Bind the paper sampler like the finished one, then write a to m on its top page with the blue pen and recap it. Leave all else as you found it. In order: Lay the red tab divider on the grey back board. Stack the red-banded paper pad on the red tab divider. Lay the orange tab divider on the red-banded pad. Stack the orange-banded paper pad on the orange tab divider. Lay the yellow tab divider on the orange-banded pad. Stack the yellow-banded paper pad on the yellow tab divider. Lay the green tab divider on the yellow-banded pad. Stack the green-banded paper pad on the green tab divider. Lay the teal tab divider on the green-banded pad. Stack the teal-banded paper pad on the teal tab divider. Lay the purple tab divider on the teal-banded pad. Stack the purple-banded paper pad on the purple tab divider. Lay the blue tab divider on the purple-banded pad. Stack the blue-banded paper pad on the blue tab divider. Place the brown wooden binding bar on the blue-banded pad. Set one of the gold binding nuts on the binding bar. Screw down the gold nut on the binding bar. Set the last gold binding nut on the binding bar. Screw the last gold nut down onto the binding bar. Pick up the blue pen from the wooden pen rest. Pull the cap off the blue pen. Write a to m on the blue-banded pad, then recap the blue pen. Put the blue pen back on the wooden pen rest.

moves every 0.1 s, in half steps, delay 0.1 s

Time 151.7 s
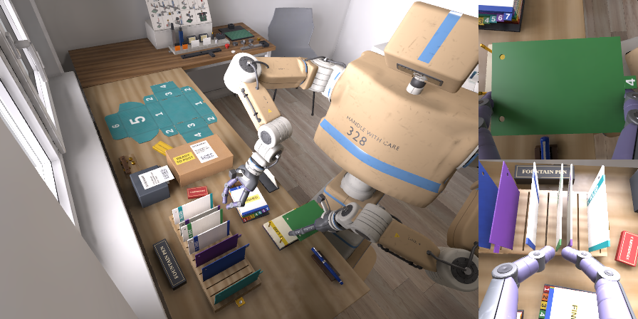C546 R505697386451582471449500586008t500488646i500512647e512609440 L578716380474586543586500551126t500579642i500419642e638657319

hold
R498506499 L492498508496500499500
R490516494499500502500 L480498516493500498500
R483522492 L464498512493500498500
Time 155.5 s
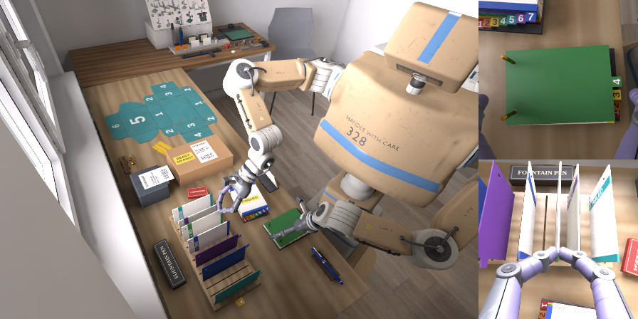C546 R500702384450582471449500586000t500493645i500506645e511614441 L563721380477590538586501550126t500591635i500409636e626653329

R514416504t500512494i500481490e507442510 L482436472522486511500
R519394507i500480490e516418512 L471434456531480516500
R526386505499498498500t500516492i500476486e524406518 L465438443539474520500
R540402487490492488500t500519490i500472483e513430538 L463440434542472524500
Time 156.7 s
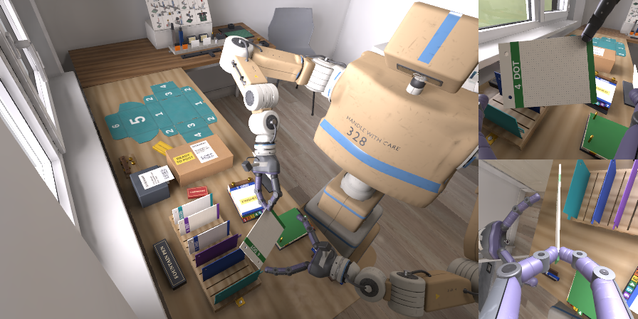C546 R535670365514574434440559554000t500493645i500506645e508606462 L544682344421525556555486583126t500591635i500409636e654664314

hold
Rt500523486i500465476
Rt500518490i500472483 L502498501
Rt500512494i500480489 L501498504
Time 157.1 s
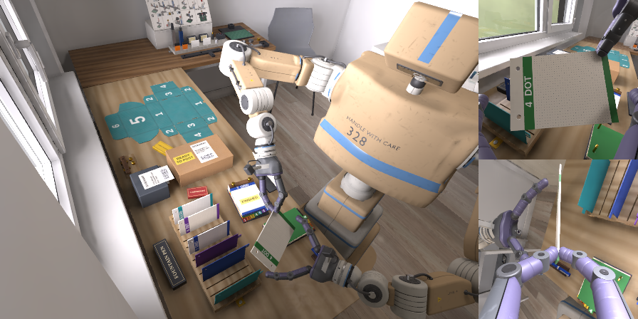C546 R538670364521570432442565549000t500493645i500506646e507610464 L543680342418519554552484584126t500591635i500409636e656666315

Rt500511495i500482491 L493502510501500498500
L484506519505500495500
L475510528507500494500
L469510531505498495500
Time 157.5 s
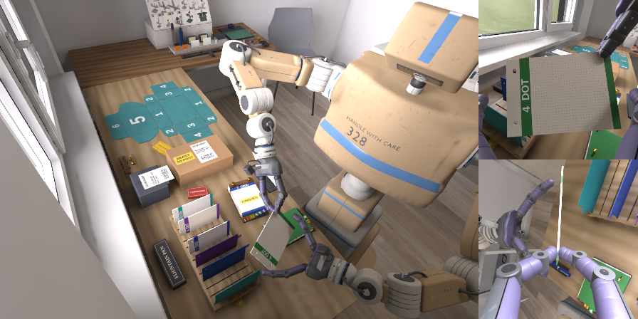C546 R538670364521570432442565549000t500492645i500506646e507610464 L540682346419520555552480583126t500591635i500409636e652666317

L473508524
L481504516
L492500508500500500500
hold
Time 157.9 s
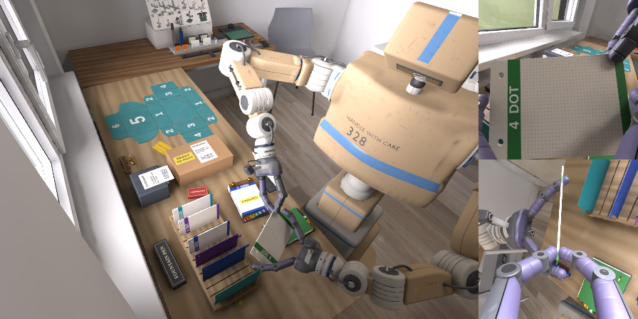C546 R538670364521570432442565549000t500492645i500506646e507610464 L535684349419521555551479583126t500591635i500409636e648666320

hold
Lt500495504i500506505
Lt500489508i500512509
Li500513508
Lt500489507i500515507
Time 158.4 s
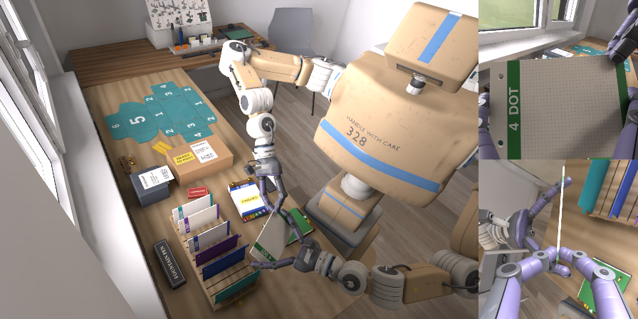C546 R538670364521570432442565549000t500492646i500506646e507610464 L535684349419521555551479583126t500584640i500415641e647666320

Lt500500499i500506503
Lt500496501i500510504
Lt500493503i500515506
hold
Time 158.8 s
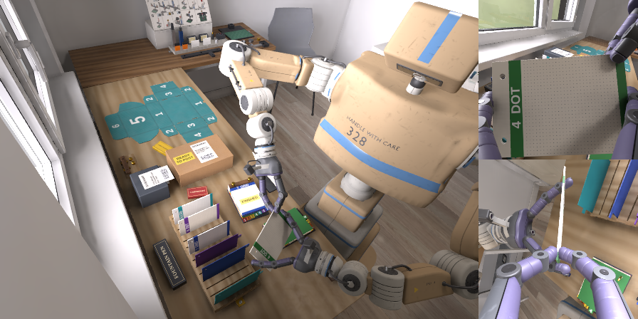C546 R538670364521570432442565549000t500492646i500506646e507610464 L535684349419521555551479583126t500583640i500418642e647666320

Lt500492503i500513505
Lt500492503
Lt500493503
hold
